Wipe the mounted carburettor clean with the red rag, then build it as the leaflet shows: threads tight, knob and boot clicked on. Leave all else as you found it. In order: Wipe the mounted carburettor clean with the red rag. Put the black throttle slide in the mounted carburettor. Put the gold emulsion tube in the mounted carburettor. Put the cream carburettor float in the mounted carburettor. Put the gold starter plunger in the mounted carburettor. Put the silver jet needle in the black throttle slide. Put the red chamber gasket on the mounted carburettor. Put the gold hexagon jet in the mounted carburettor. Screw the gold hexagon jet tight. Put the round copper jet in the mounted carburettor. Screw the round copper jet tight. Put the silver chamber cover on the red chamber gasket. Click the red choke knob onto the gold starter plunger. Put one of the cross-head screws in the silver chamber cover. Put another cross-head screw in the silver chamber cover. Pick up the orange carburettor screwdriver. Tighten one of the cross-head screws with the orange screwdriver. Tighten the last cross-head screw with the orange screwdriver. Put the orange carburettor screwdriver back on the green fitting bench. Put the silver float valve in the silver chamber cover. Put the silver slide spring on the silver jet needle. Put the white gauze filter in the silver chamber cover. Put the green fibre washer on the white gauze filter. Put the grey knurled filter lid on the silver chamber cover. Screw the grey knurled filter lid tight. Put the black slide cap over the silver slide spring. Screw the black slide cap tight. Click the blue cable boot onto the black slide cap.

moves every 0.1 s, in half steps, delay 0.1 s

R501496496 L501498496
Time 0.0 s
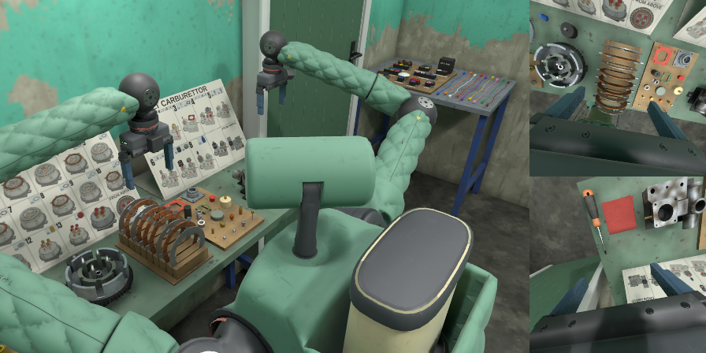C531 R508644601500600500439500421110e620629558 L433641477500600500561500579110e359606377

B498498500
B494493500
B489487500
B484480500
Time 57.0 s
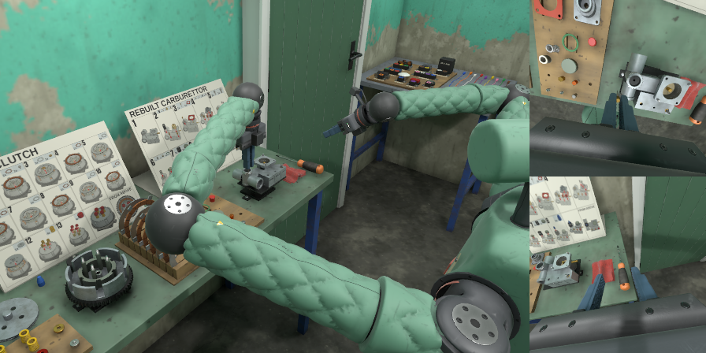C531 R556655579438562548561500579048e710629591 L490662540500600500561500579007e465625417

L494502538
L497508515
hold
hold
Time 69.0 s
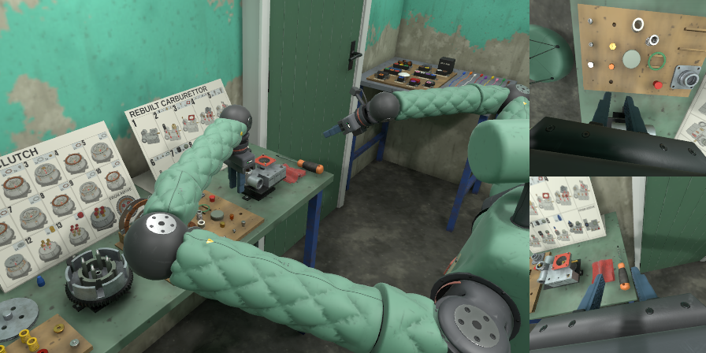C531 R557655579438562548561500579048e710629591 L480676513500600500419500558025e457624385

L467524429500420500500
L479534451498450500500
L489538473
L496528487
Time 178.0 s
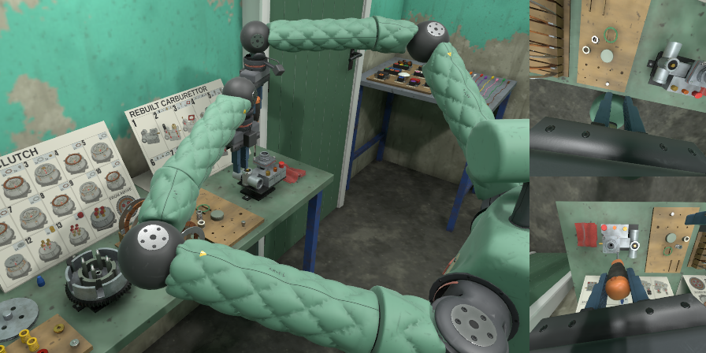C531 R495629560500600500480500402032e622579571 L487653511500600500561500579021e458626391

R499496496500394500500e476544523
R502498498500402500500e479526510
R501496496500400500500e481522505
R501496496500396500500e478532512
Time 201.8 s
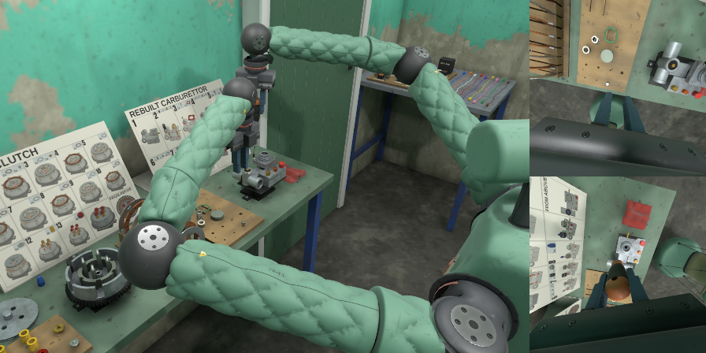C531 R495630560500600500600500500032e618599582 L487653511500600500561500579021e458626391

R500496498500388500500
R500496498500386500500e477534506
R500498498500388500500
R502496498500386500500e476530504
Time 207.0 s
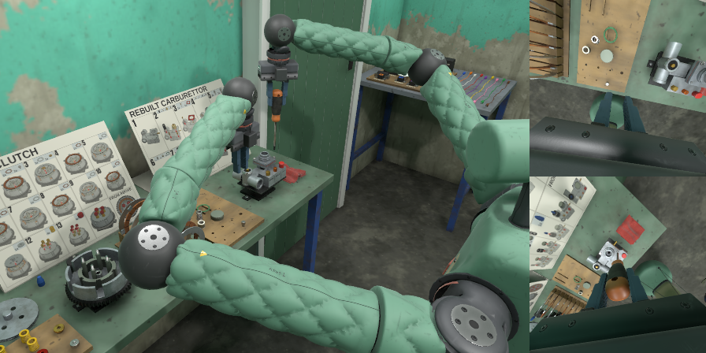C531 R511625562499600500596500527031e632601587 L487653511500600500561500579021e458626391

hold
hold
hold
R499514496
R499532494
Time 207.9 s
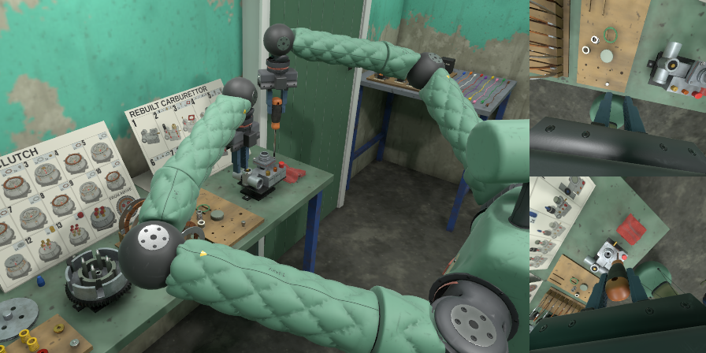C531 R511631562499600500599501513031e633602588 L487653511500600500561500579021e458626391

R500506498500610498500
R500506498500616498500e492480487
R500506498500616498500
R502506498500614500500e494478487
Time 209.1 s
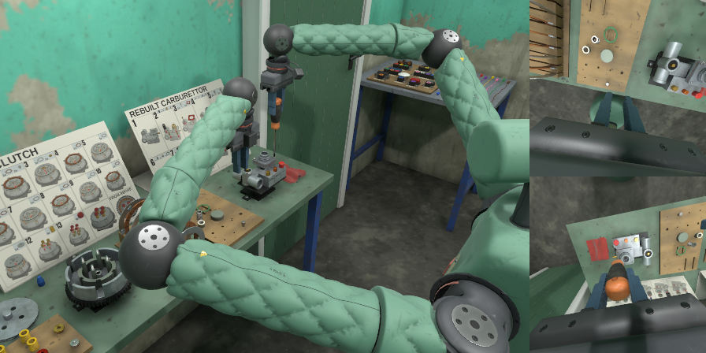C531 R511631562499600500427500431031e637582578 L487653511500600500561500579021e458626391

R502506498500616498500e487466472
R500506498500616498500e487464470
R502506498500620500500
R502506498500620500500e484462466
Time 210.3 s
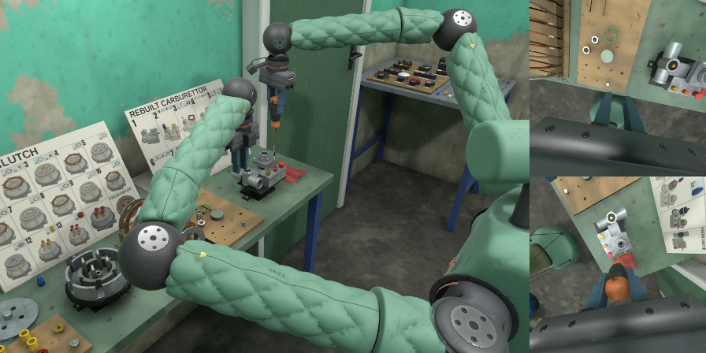C531 R511630562500600500422500562031e638569568 L486653511500600500561500579021e458626391

R502496498500386500500
R501496496500382500500e480552534
R499496496500386500500
R499496496500386500500e477544529
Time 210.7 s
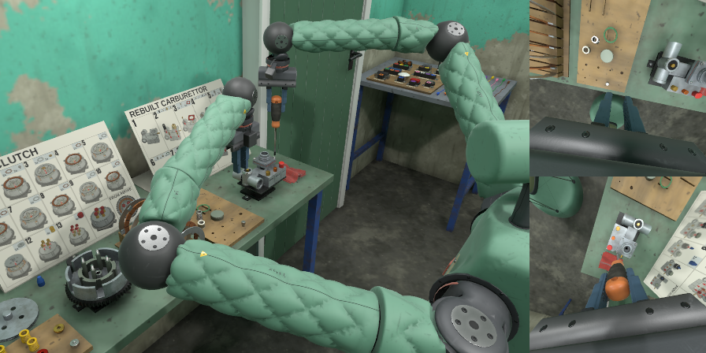C531 R511630562500600500402500482031e638579575 L487653511500600500561500579021e458626391

R502498498500386500500
R502498498500394500500e479534518
R502498498500402500500e481520507
R501494496500404500500
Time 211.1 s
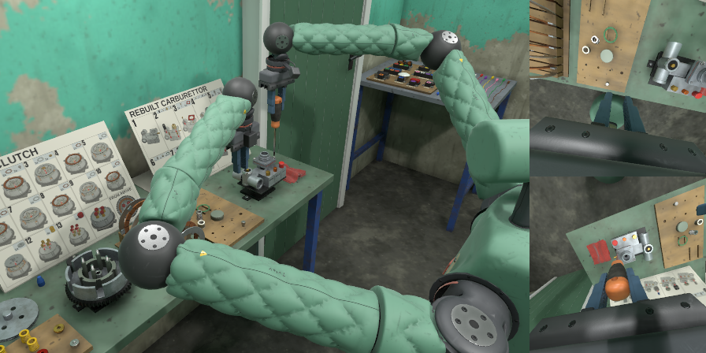C531 R511630562500600500445500417031e637585579 L487653511500600500561500579021e458626391

R501496496502394500500e478536516
R502498498502388500500e476538516
R502498498500388500500e476538516
R502498498500386500500
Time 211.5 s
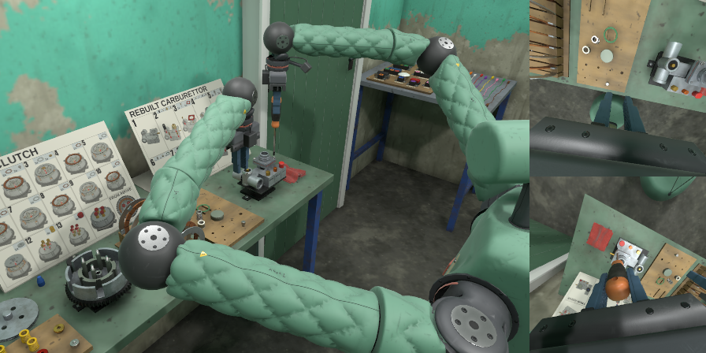C531 R511630562500600500524500403031e635592583 L487653511500600500561500579021e458626391

R501496496500388500500e476536514
R501496496500388500500
R502496498500390500500e476534512
R500498498502386500500
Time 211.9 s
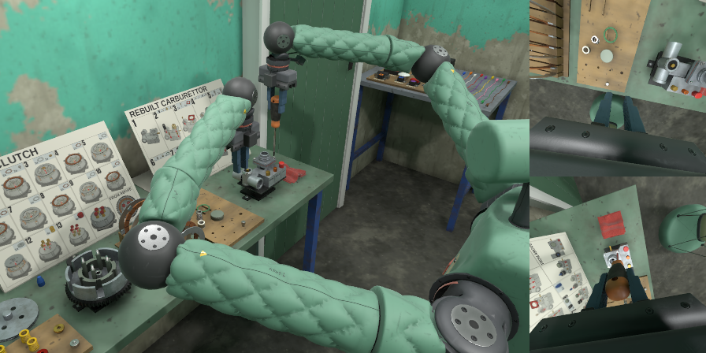C531 R511630562500600500588500453031e633599586 L487653511500600500561500579021e458626391

R500498498502386500500e475534510
R502498498500386500500e479534510
R501496496500384500500e479532508
R502496498500386500500
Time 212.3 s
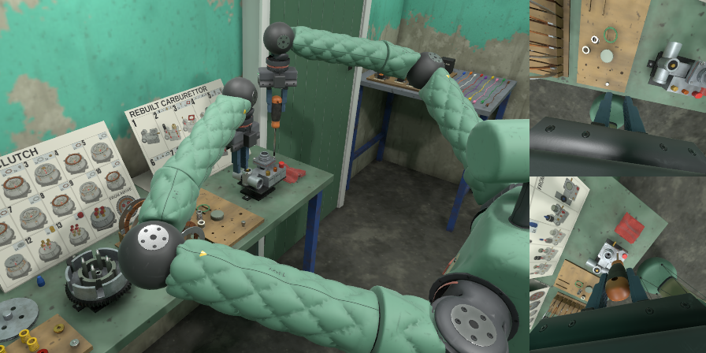C531 R511630562500600500593500536031e631605589 L487653511500600500561500579021e458626391

R500496498500416500500e479526506
R502498498500464500500
R501496496
R501496496500500500500
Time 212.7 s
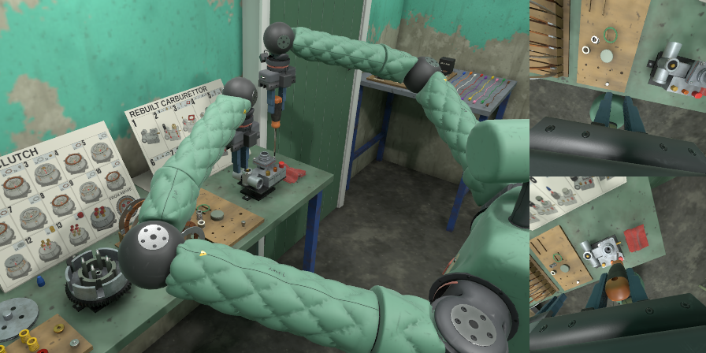C531 R511630562500600500574500568031e631607590 L487653511500600500561500579021e458626391

hold
R500502498
R500512498
R500512498500528500500
R502506498500574500500e493492495
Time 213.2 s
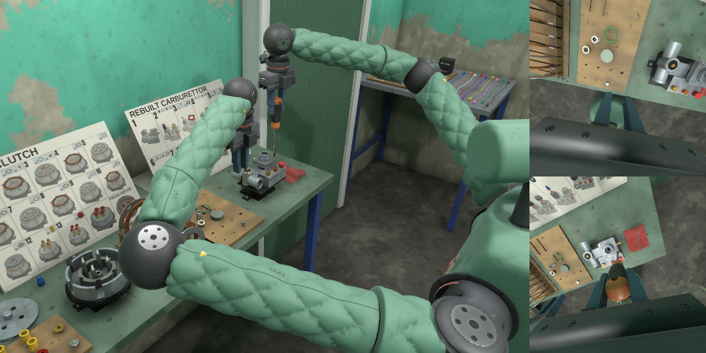C531 R511631562500600500575500566031e631608590 L487653511500600500561500579021e458626391

R502506498500604500500
R502506498500612500500e496482491
R500506498500614498500
R500506498500614498500e494478489
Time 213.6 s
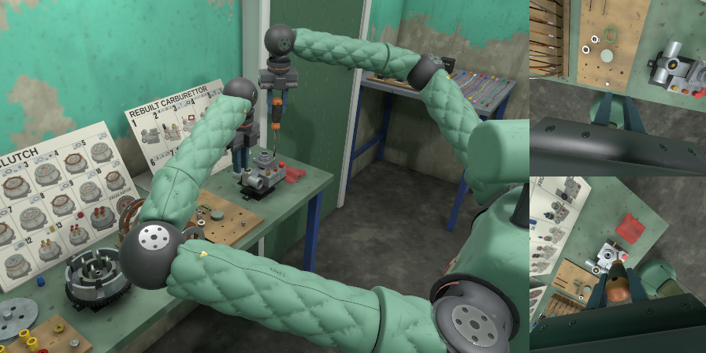C531 R511631562499600500600501496031e633603588 L487653511500600500561500579021e458627391

R501506496500612500500
R501506496500614500500e498476488
R502506498500616500500
R501506496500616498500e493476485
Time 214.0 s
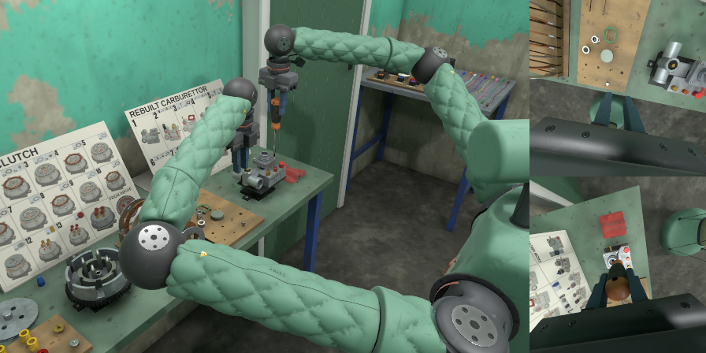C531 R511631562499600500564501423031e635596585 L487653511500600500561500579021e458626391

R499506496500614498500
R499506496500614498500e491474483
R500506498498614500500
R502506498498616500500e493472483
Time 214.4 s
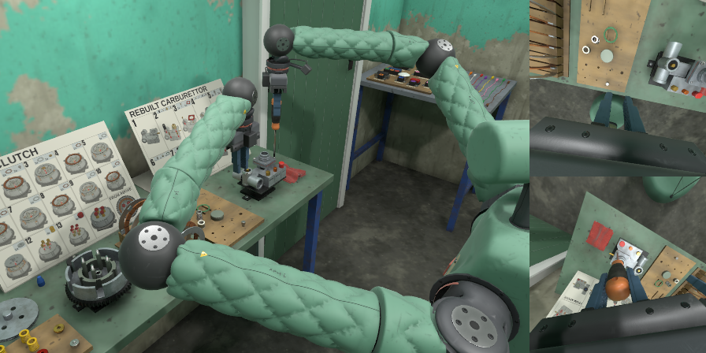C531 R511631561500600501485501401031e636589582 L487653511500600500561500579021e458626391

R499506496498614500500
R499506496500614498500e488470478
R499506496498614498500e488468476
R499506496498618500500
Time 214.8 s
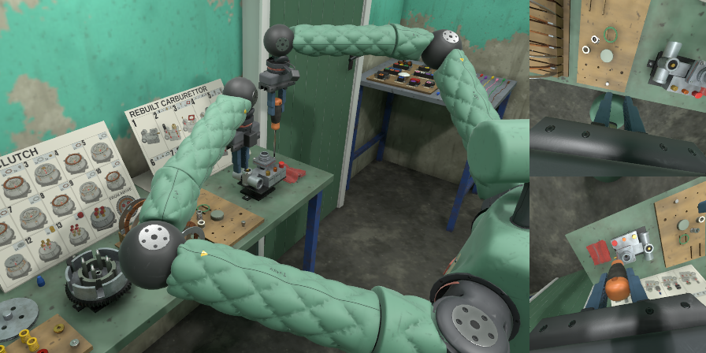C531 R511631561500600501416500446031e637580577 L487653511500600500561500579021e458626391

R500506498500618500500e485468474
R500506498498622500500e486464468
R500506500498622500500
R500506500500620500500e482464465
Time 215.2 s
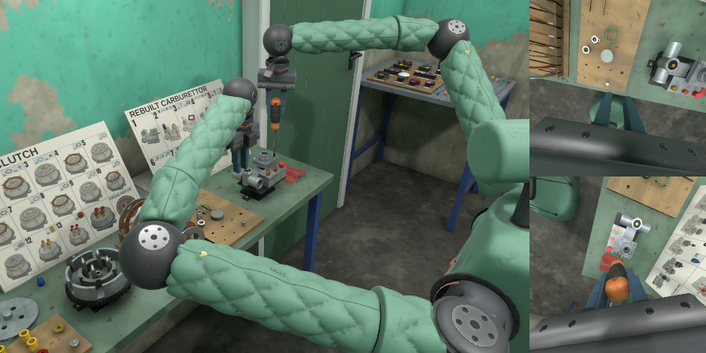C531 R511631561499600500405499531031e638572570 L487653511500600500561500579021e458627391

R500506500500614498500
R502498498500580498500
R502490498e484504501
R504486497500474500500e485536529
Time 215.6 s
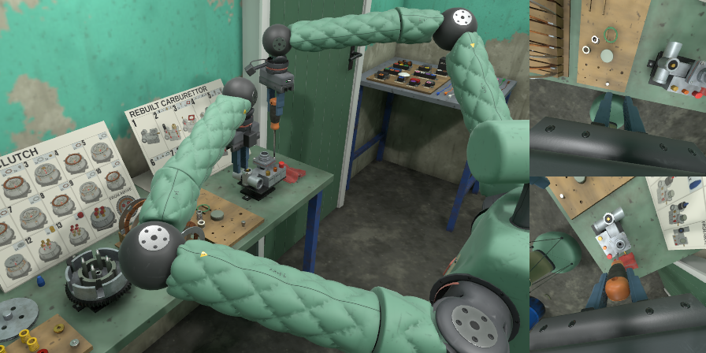C531 R510631562500600500445500583031e638566565 L486653511500600500561500579021e458627391

R504490497500428500500e483552542
R504496497500404500500e483552540
R503496495500392500500
R503496495500384500500e480550534
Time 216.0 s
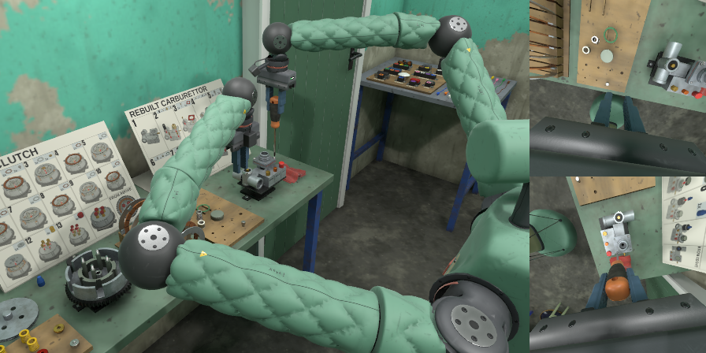C531 R510630561500600500410500543031e638576573 L487653511500600500561500579021e458626391

R502498498500384500500
R502498498500388500500e478544524
R504498497500396500500
R503496495500400500500e482524511
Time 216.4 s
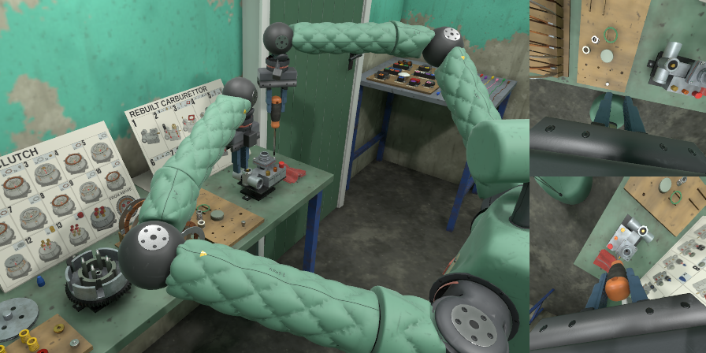C531 R511630561500600500408500460031e637584579 L487653511500600500561500579021e458626391

R502496498500400500500e481520509
R502494498502394500500
R504498497502388500500e477540520
R502500498500386500500
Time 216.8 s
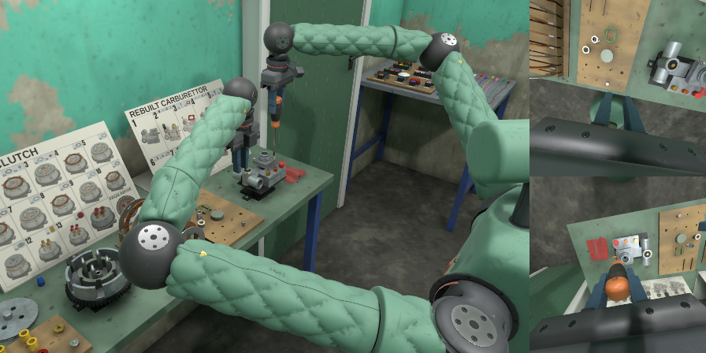C531 R511630561500600500463500407031e636589582 L487653511500600500561500579021e458626391

R502496498500388500500e476538516
R502498500500386500500
R502496500502388500500e478536512
R500496500500386500500e477532510
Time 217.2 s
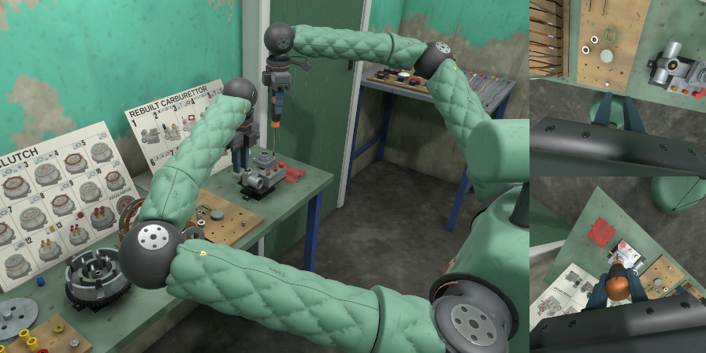C531 R511630562500600500546500411031e634597586 L487653511500600500561500579021e458626391

R500496498500388500500
R500498498500386500500e476536512
R502498498502386500500
R500496498502388500500e477528506
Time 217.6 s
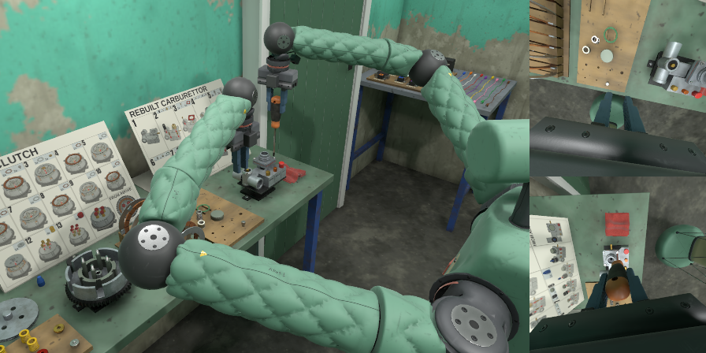C531 R511630562500600500597500476031e632603588 L487653511500600500561500579021e458626391

R499496496500386500500
R499496496500388500500e477530506
R500498498500400500500
R500498498500438500500
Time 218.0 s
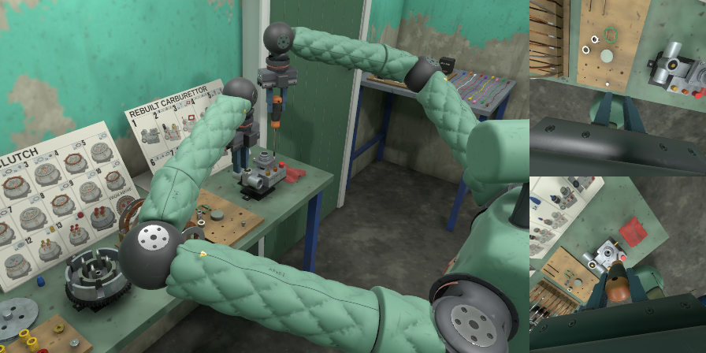C531 R511630562500600500583500556031e630608590 L487653511500600500561500579021e458626391

hold
R501496496
hold
hold
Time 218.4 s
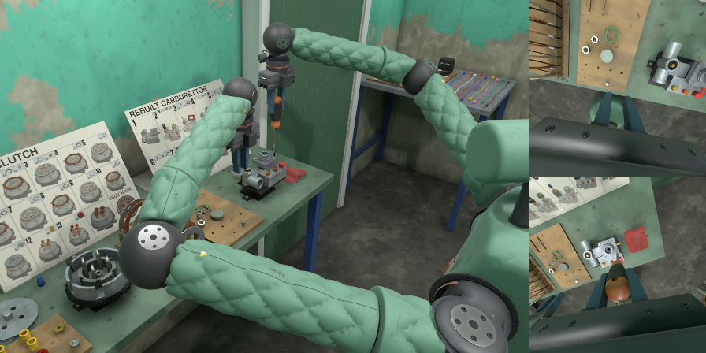C531 R511630562500600500571500570031e630609590 L487653511500600500561500579021e458626391

hold
R500506498
R500514500500506500500
R502512500500546500500e496498499
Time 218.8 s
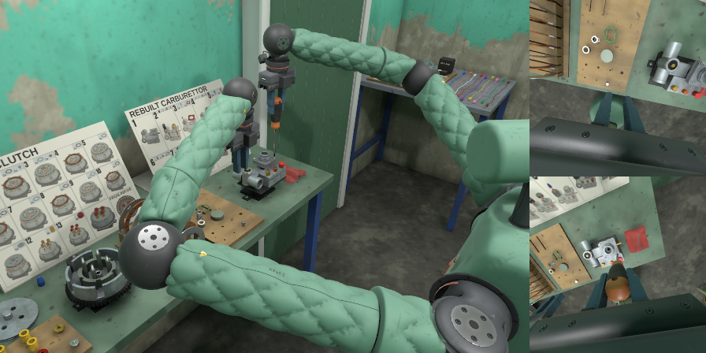C531 R511631562500600500573500569031e630610590 L487653511500600500561500579021e458626391

R504506497500590500500e499486494
R503506495500610500500
R501506496500614498500e497486492
R501506496498612498500e496480491
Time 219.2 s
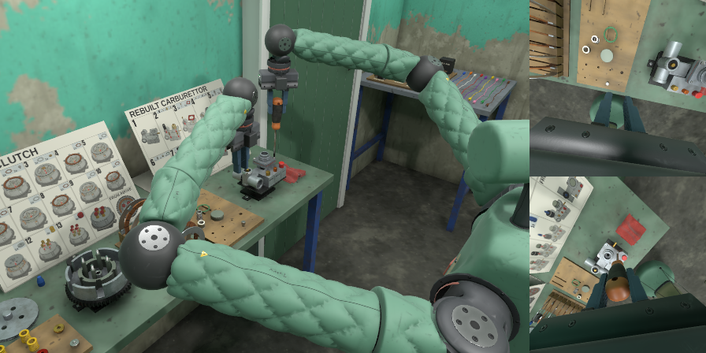C531 R512631562499600500600501502031e632605589 L487653511500600500561500579021e458627391

R501506496500616500500
R501506496500616500500e496480491
R501508496500616500500
R501508496500612500500e494478489
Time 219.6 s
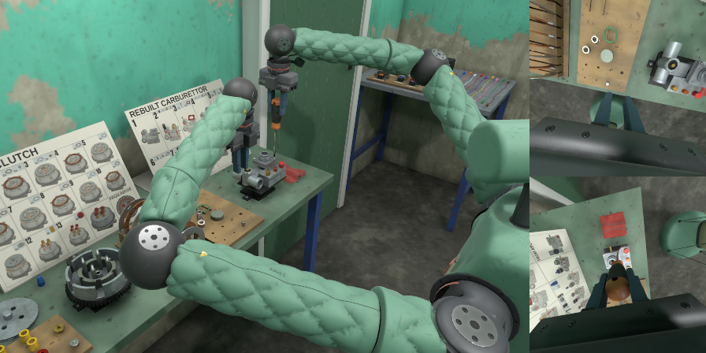C531 R512632562499600501567501426031e634599587 L487653511500600500561500579021e458626391

R499508496498614498500e493474485
R499508496498616498500e493476485
R499508494500616500500e491478485
R499508494500614500500e491476485
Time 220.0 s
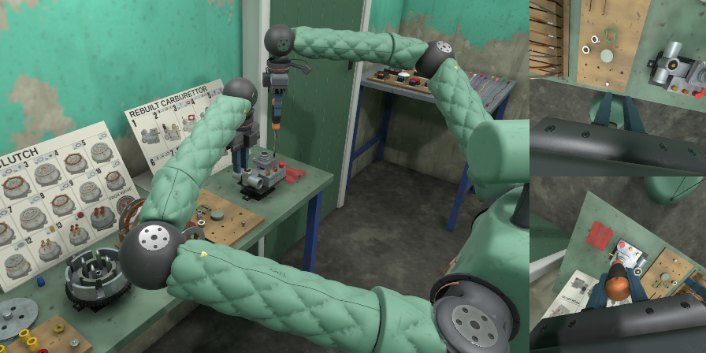C531 R512632561500600501488500401031e636592583 L487653511500600500561500579021e458627391

R497508496498614500500e489474484
R498508498498616500500e489474482
R498508498500614500500e488474480
R498508498500616500500e488474480
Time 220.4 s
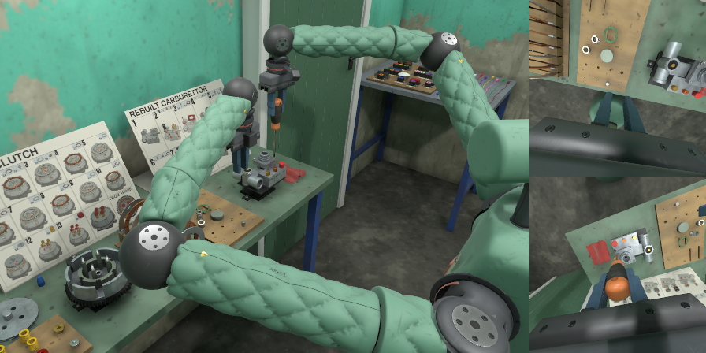C531 R511632561500600500418500443031e636584579 L487653511500600500561500579021e458627391

R498508498500616500500e488472478
R498508498500616500500e488470476
R500508500500618500500e487468474
R500508500500620500500e489466472
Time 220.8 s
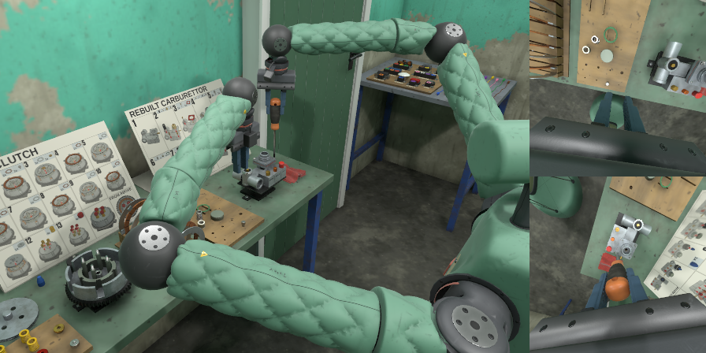C531 R510632561500600500403500525031e637576573 L487653511500600500561500579021e458627391

R500508500500622500500e486464468
R500506500500610500500e484466468
R502496500500566500500
R502488500500512500500
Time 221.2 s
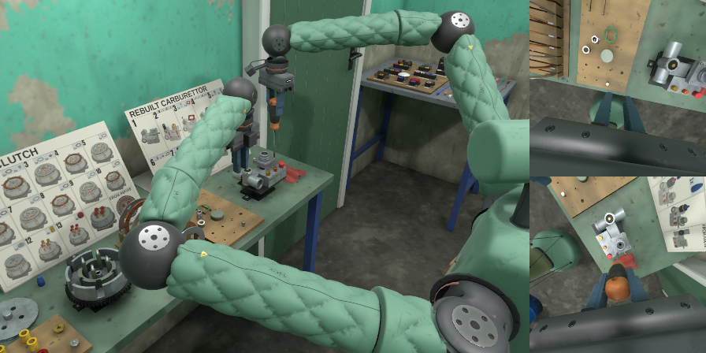C531 R510632562500600500444500583031e637568567 L486653511500600500561500579021e458626391

R504486497500450500500
R505490495500404500500e483542531
R503496495500386500500e482546534
R503496495500382500500
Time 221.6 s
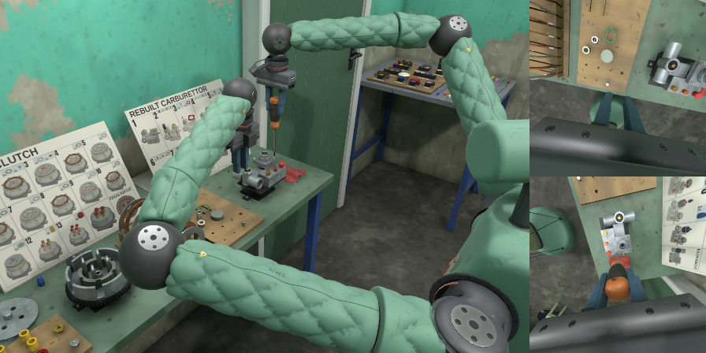C531 R510630561500600500407500537031e637574572 L487653511500600500561500579021e458626391

R503498495500386500500e479550532
R503498495500388500500
R503496495500388500500e478544524
R504496497500388500500
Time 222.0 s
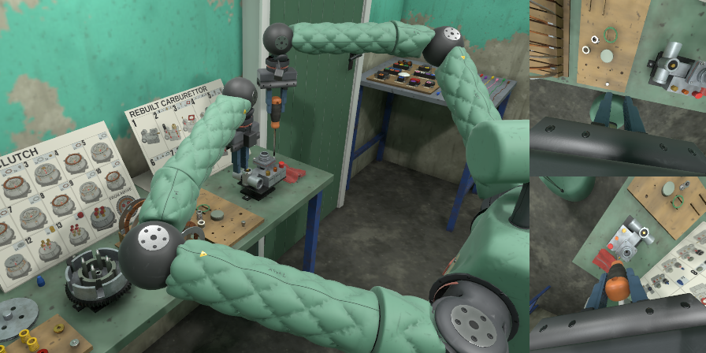C531 R511630561500600500411500454031e637583578 L487653511500600500561500579021e458626391

R503496495500388500500e478540522
R504498497500386500500
R504498497502388500500e479538518
R502498500502388500500
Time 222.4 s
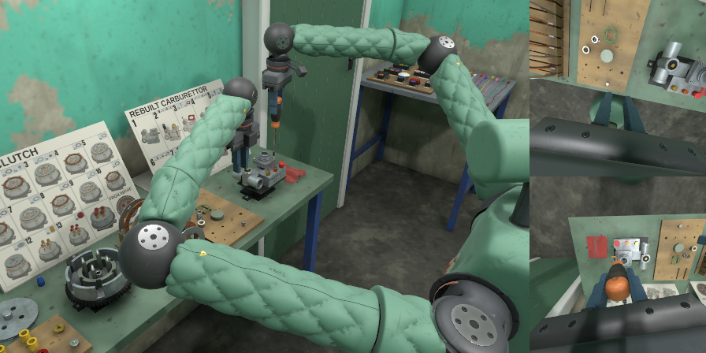C531 R511631561500600500475500403031e636591583 L487653511500600500561500579021e458626391

R502496498500386500500e476538514
R502498500500388500500
R502496500500388500500e478534512
R502498502502386500500
